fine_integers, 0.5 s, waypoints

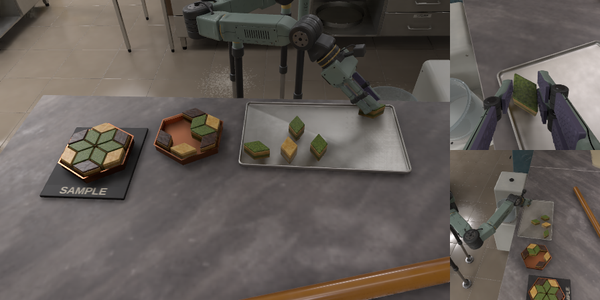R 802 101 909, 49 61 -62, 79 -62 0, 34. Camera 1503 -343 1541, -69 5 -72, 15 99 -7
80153,10138,90865,-22790,-11079,-11017,3357

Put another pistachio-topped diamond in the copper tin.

80307,3114,95780,-24002,-9042,-11673,2995
